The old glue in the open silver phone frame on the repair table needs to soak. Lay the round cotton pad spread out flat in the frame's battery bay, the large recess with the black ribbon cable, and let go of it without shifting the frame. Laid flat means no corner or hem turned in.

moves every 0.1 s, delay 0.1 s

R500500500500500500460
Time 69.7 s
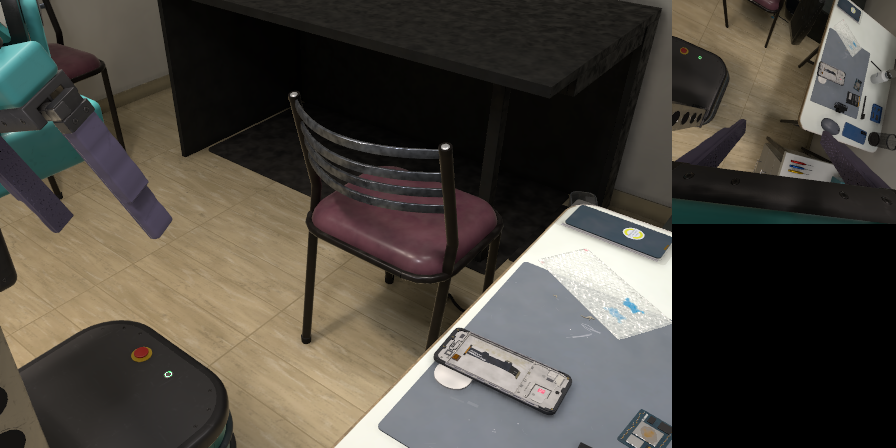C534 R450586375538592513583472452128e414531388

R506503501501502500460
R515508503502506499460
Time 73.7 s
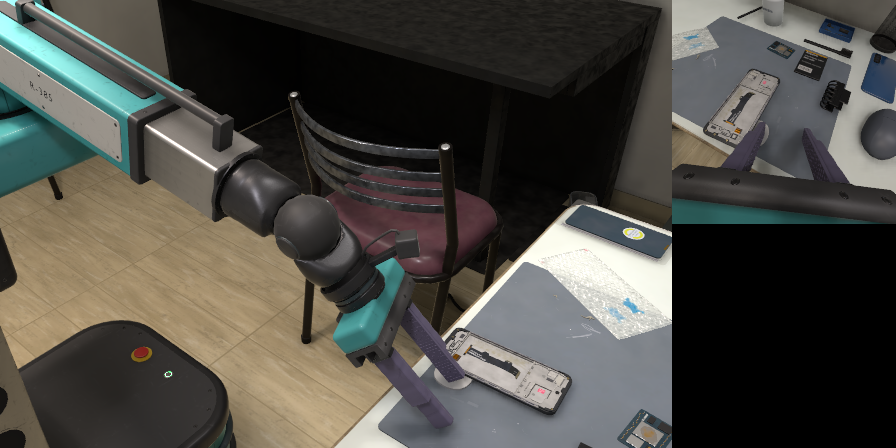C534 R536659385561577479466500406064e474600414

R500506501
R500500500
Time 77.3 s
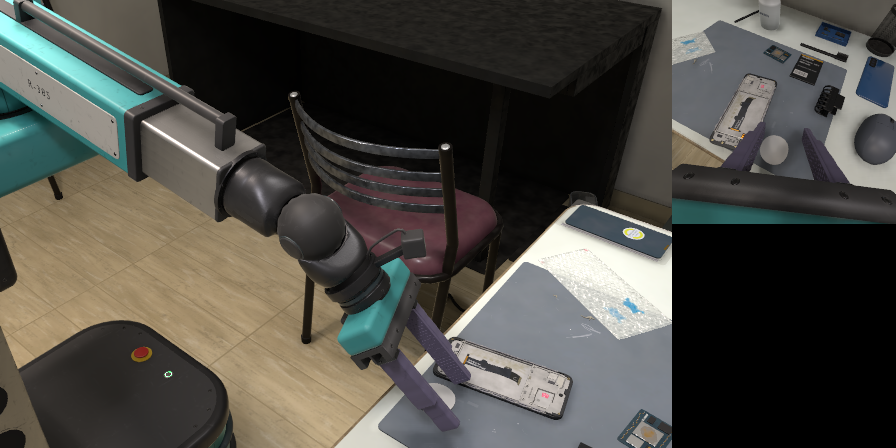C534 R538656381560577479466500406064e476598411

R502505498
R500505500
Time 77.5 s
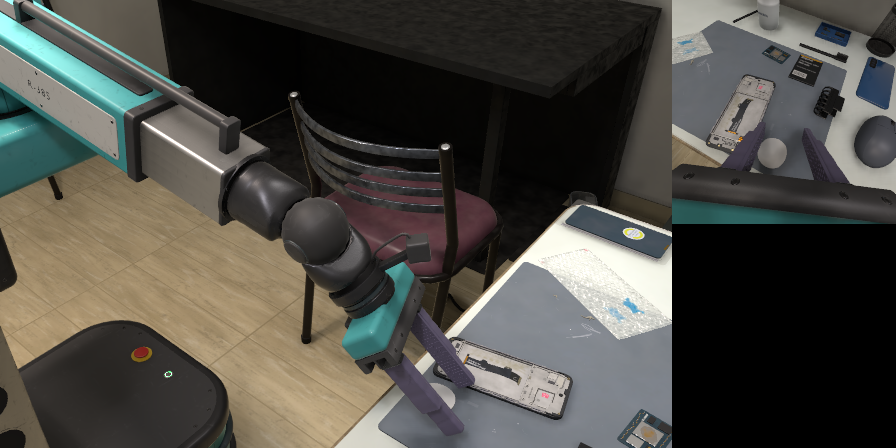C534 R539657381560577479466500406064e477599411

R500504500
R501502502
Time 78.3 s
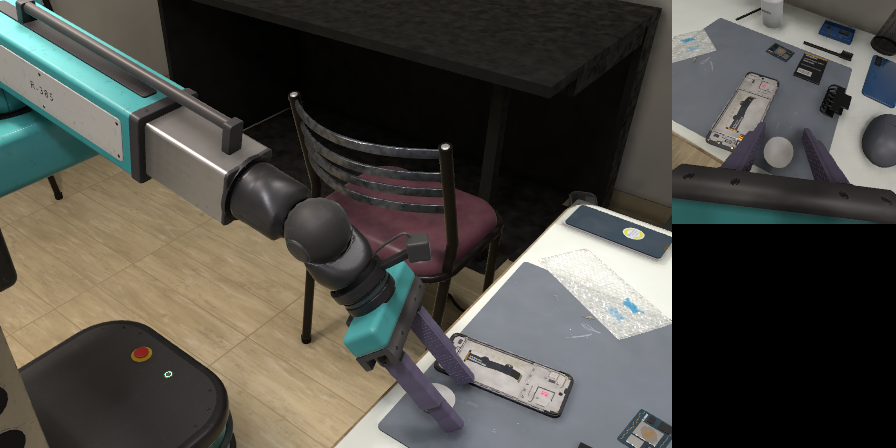C534 R539658384560577479466500406064e477599414

R500500505
R500500504
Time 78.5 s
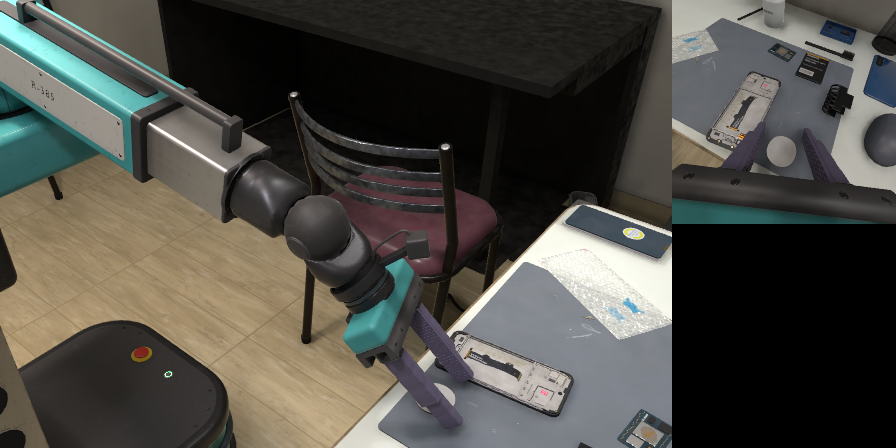C534 R539658385560577479466500406064e477599414

R500500503
R500500502
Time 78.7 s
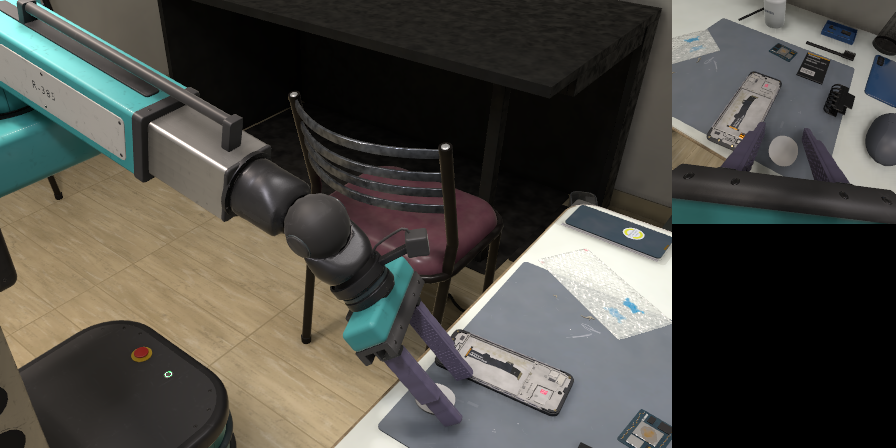C534 R539658386560577479466500406064e477599415

hold
hold
hold
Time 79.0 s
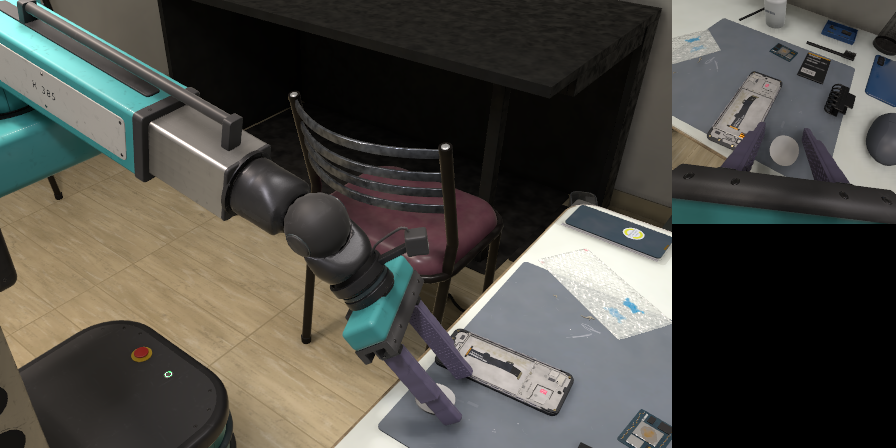C534 R539658386560577479466500406064e476599415

R498500501
R496500501
R494499500
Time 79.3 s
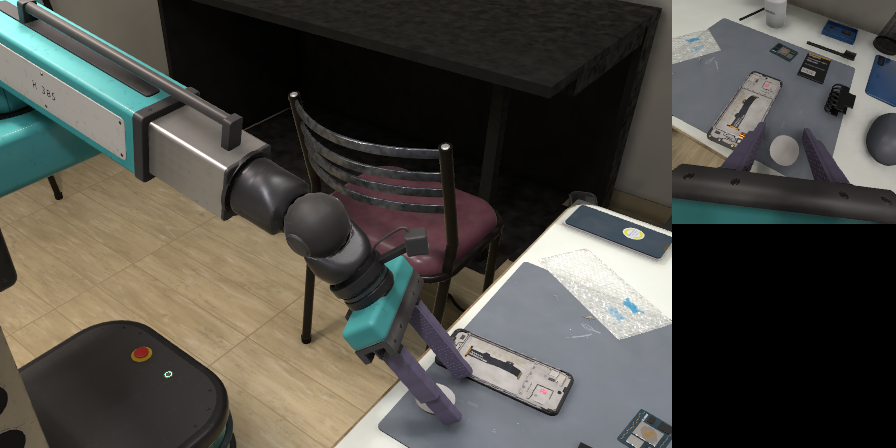C534 R538658386560577479466500406064e476599415

R494499500
R494499501
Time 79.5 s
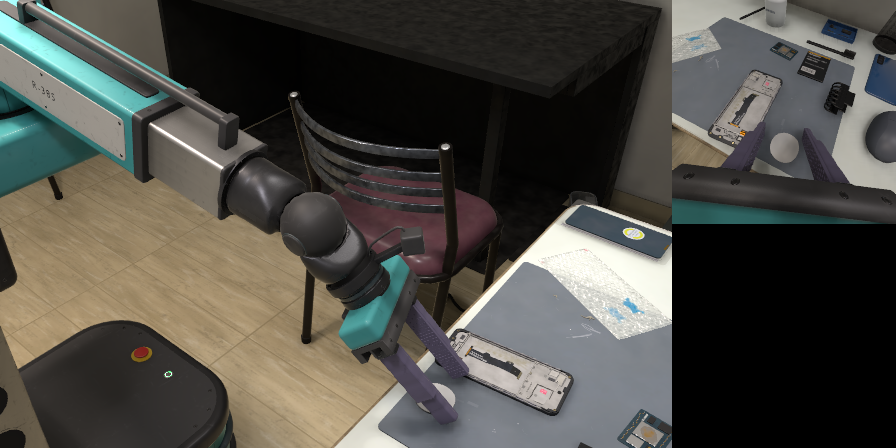C534 R537658386560577479466500406064e474599416

R494500501
R495500500
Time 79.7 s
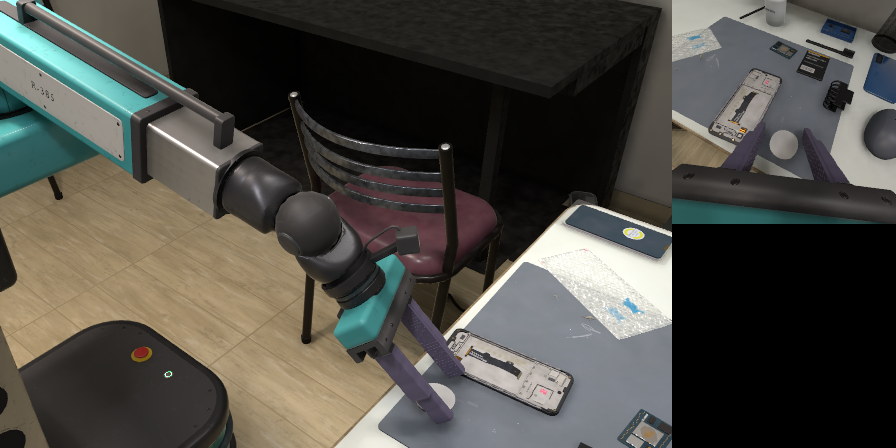C534 R536658387560577479466500406064e473599416

R496501500
R497502500
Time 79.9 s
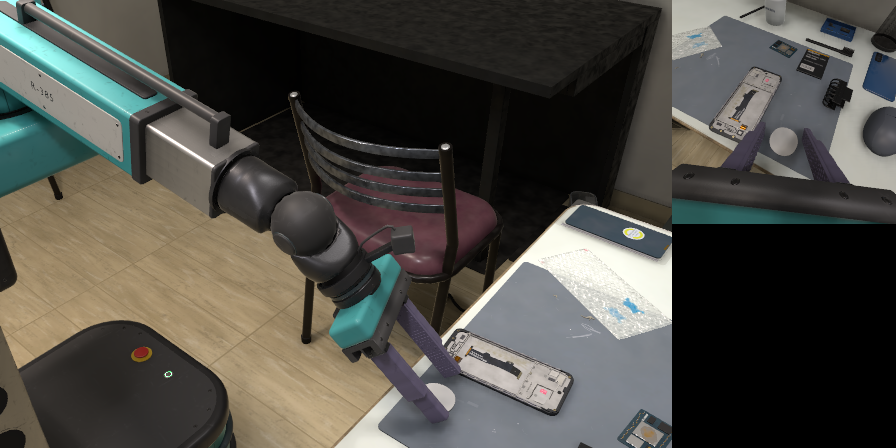C534 R535658387560577479466500406064e472599416

R498504500
R500505500
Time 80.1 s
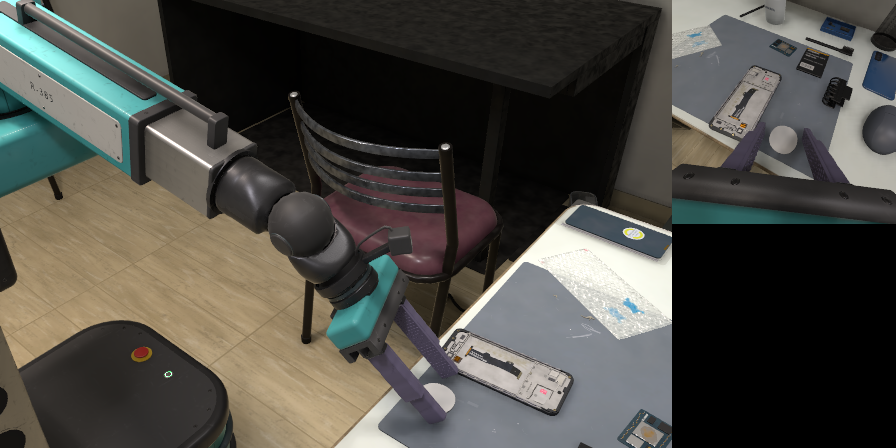C534 R534659387560577479466500406064e472600416

R500505500
R500500500
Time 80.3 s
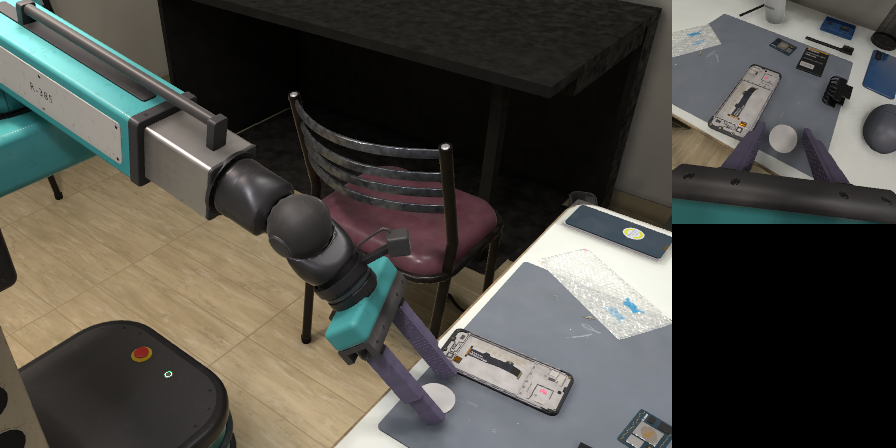C534 R534659387561576478466500406064e472600416

hold
hold
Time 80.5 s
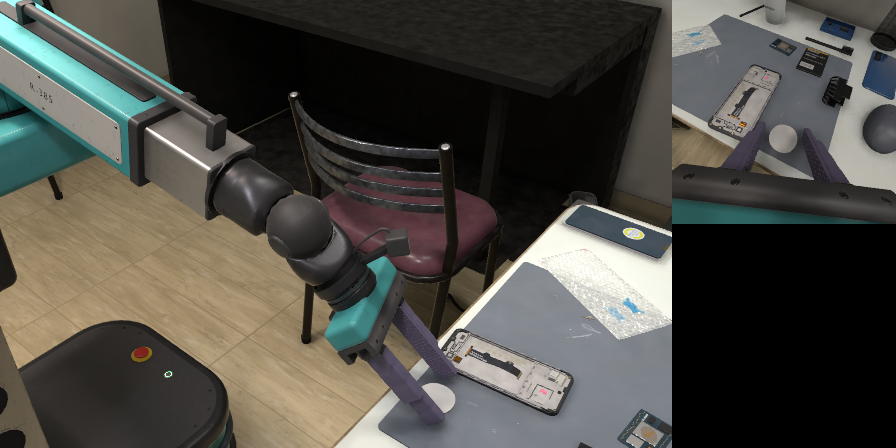C534 R534659387561577479467500406064e472600416

hold
hold
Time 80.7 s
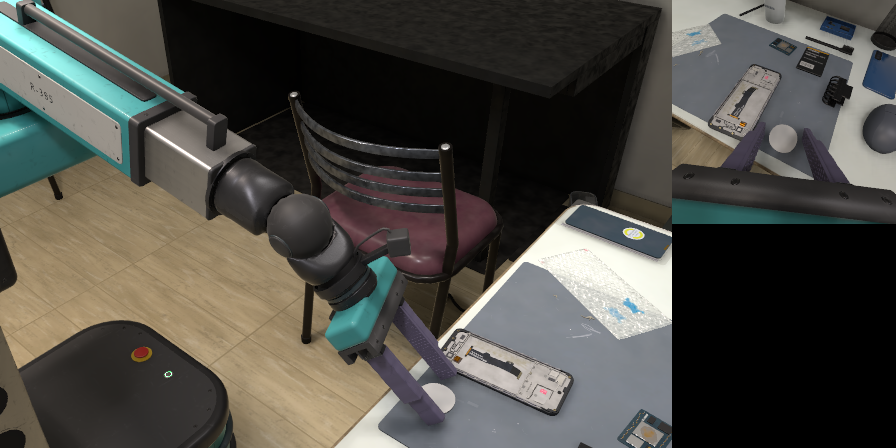C534 R534659387560577479466500406064e472600416

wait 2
R501500500500500499484
hold
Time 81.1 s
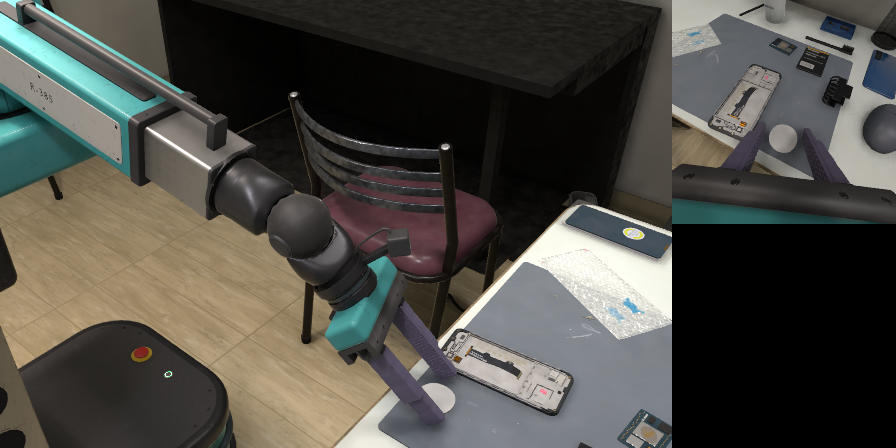C534 R534659387561577479466500406064e472600416

R500500500
hold
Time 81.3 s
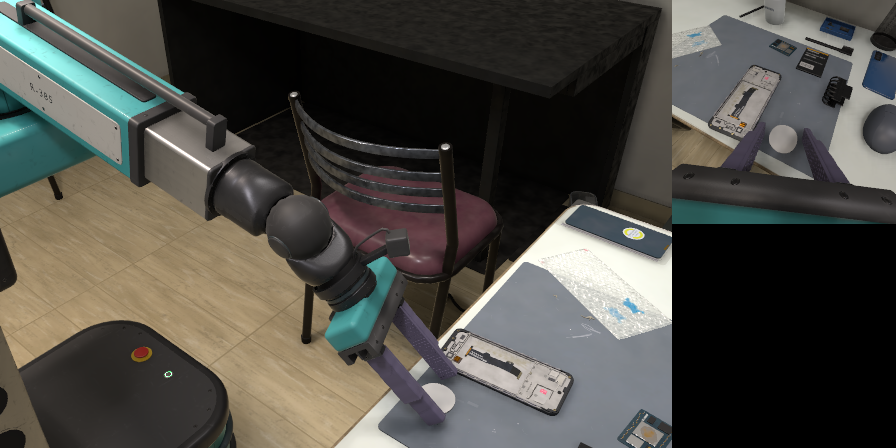C534 R534659387561576479466500406049e472600416

hold
R500500500499500500500
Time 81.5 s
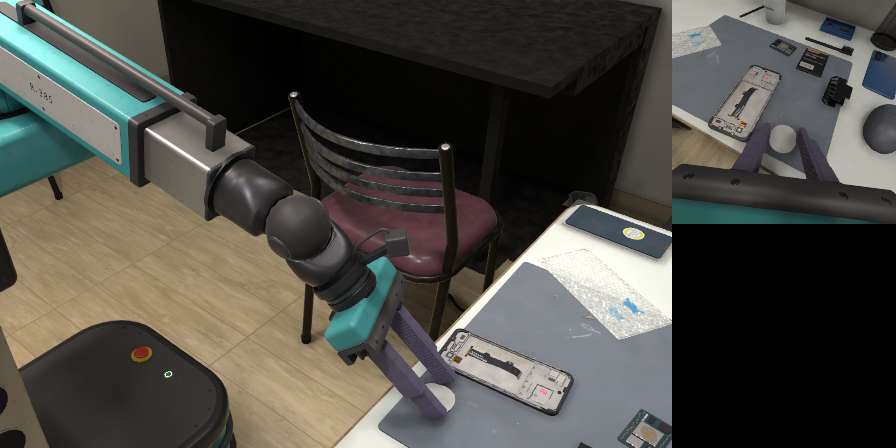C534 R534659387561576479466501406048e472600416

hold
R500499501
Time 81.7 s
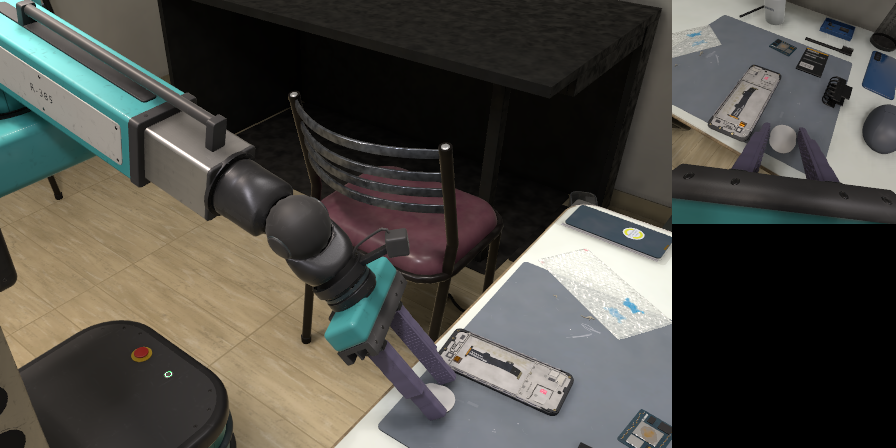C534 R534659387561576478466500406048e472600416

R502493502
R505486503
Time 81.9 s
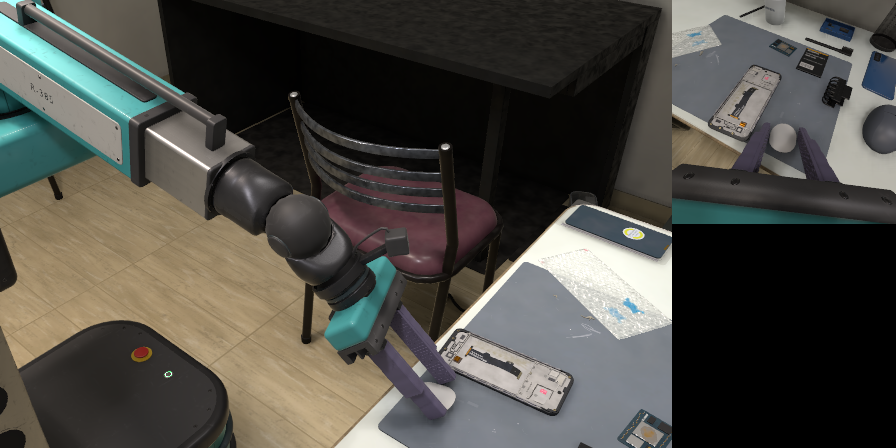C534 R534658387561576478466500406048e472599417

R512482508500499500500
R520481513500497500500
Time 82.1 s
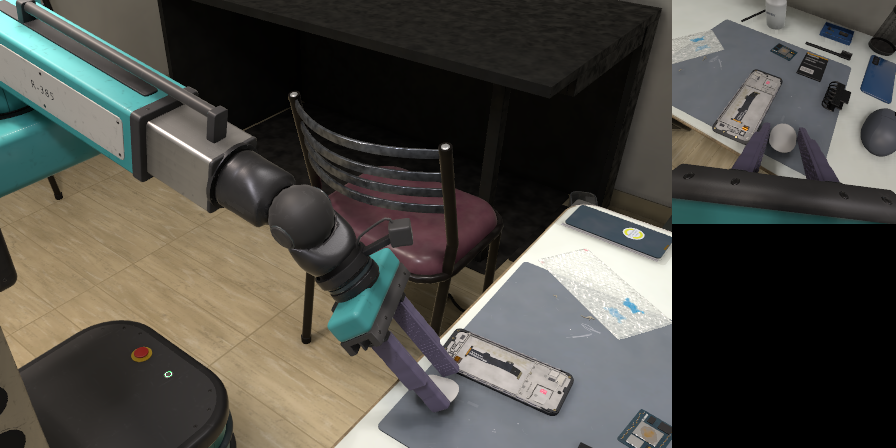C534 R536654388561576478467500406048e473596417

R528485520500497500500
R533491523500497499500
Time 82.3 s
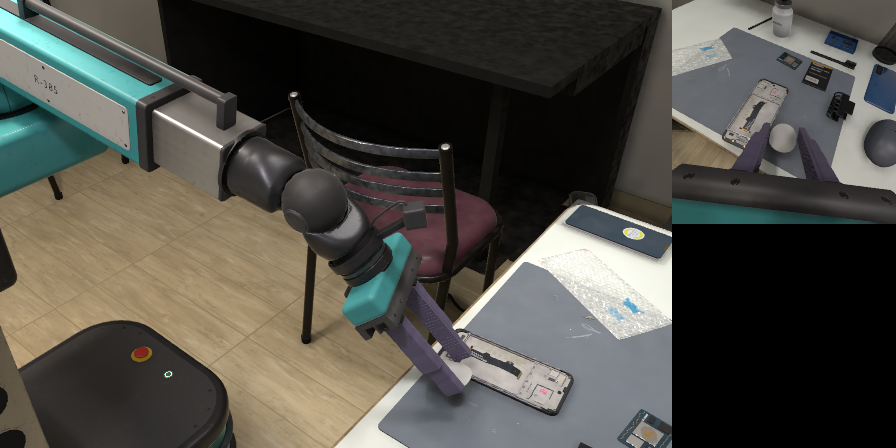C534 R542651392561576480469500405048e478593420

R532497522500497499500
R526503517500497499500
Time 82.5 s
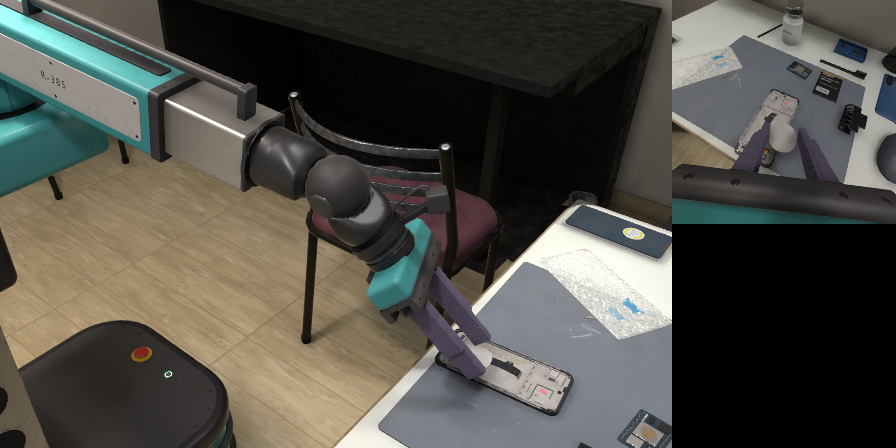C534 R549650397562576481471500404048e484593423

R518508512500498499500
R511509508
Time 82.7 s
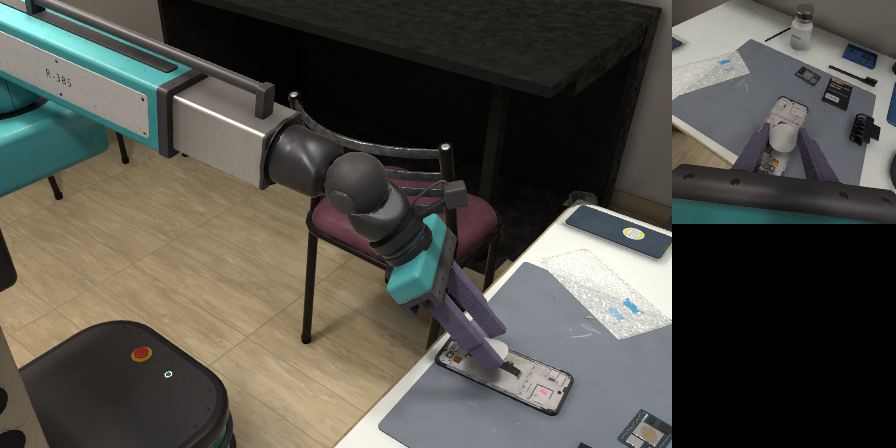C534 R553652399563575482473500404048e488594424

R505506504
hold
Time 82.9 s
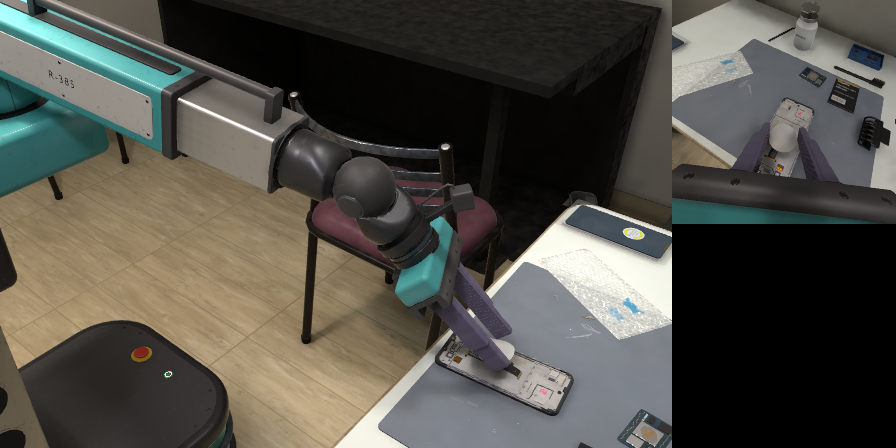C534 R555653400563575482473500404048e489596425

hold
hold
R500503500
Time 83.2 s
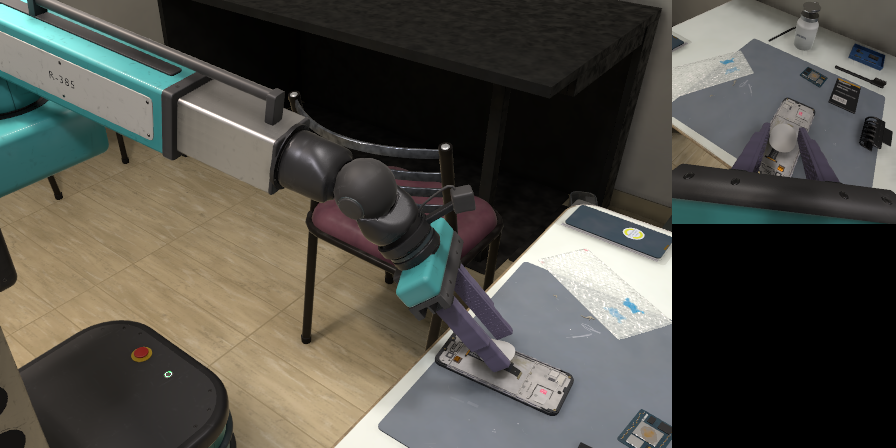C534 R554653400563575482473500404048e489596425

R500506500
R500507500
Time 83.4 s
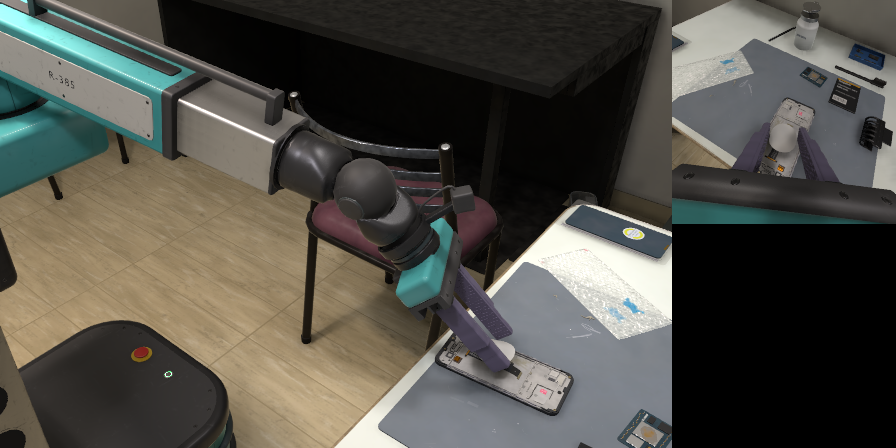C534 R554654400563575482473500404048e489597425

R500506500
R500505500
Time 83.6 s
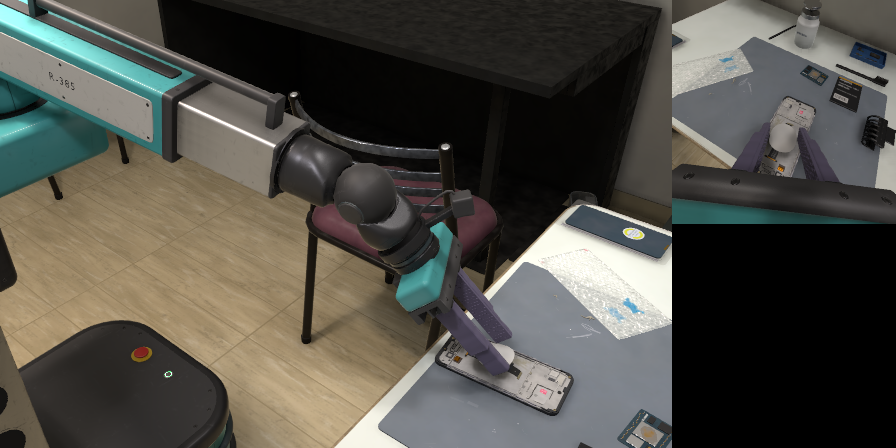C534 R555655400563575482473500404048e489598425

R500503500
hold
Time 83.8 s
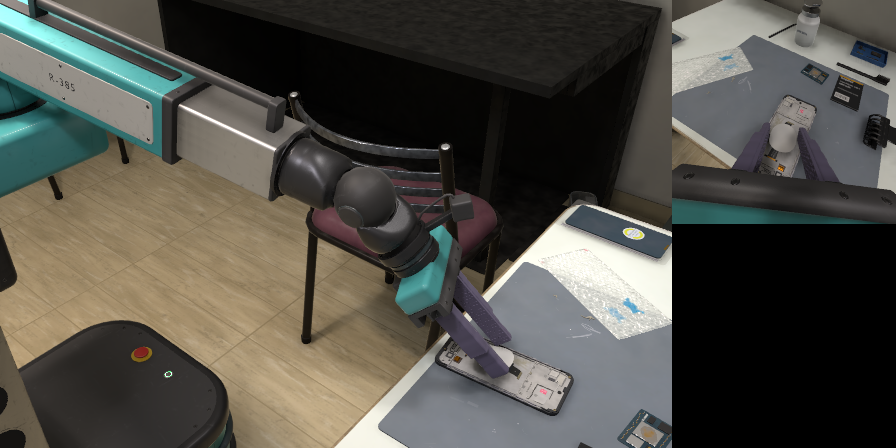C534 R555656400563575482473500404048e489599425

hold
R500500500500500500516
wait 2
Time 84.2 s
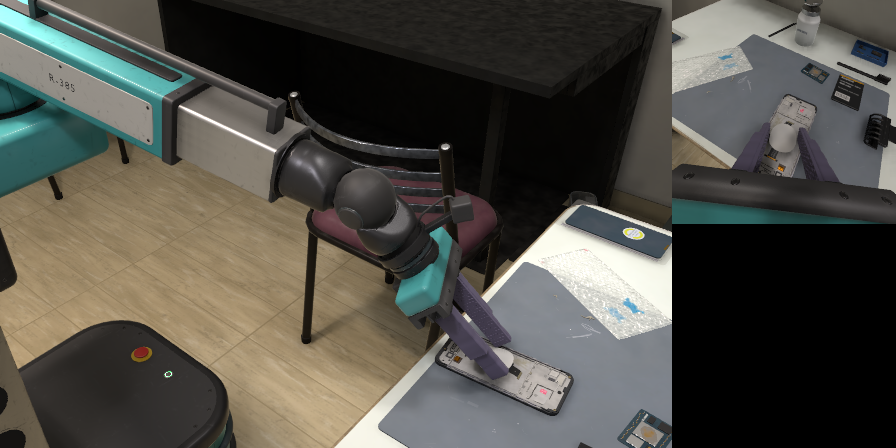C534 R554656400563575482473500404048e489599425

hold
hold
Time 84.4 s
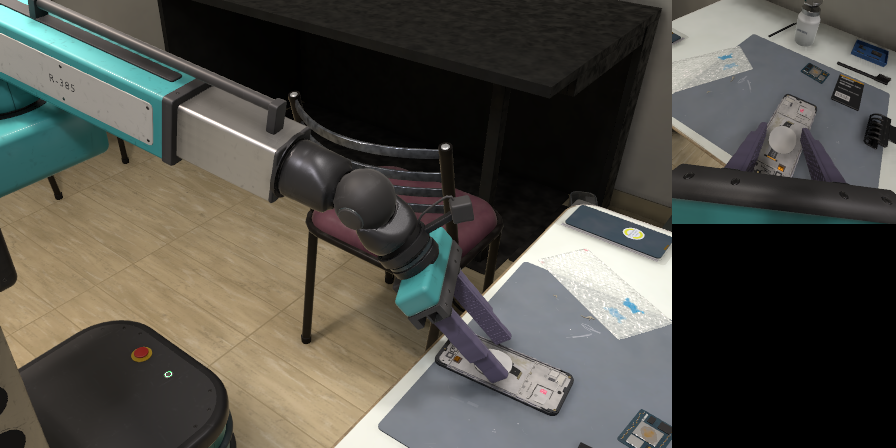C534 R554657400563575482473500404064e489599425

R500499501
R499493501
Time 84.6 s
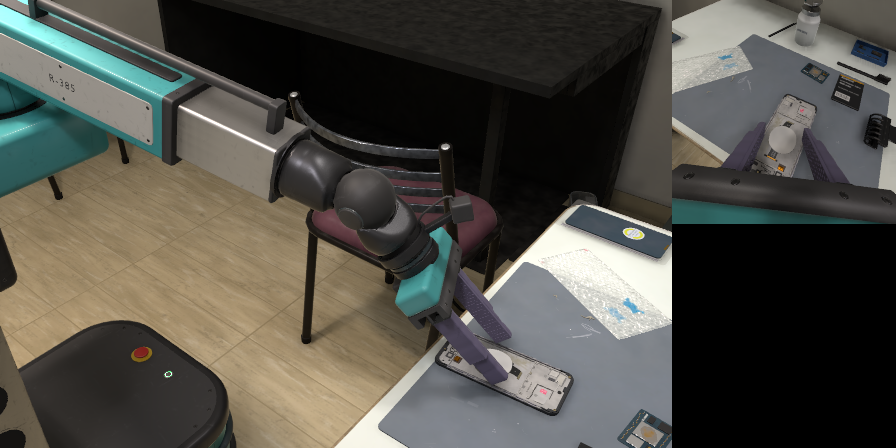C534 R554656400563575482473500404064e489599425

R498486501
R496479501
